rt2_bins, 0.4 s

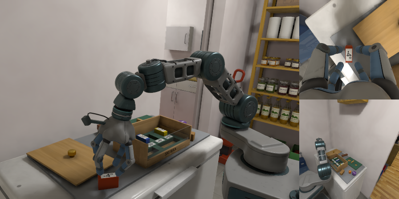R 474 360 88, 14 15 -98, 6 -99 -15, 57, tips 0 -38 158, 38 0 157, 0 38 157, -38 0 157. Base. Camera 76 836 465, 48 -84 -25, -86 -50 6

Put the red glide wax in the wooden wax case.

0 128 128 105 128 128 128 175 128 133 127 125 128 128 128 124 128 132 128 128 128 128 128
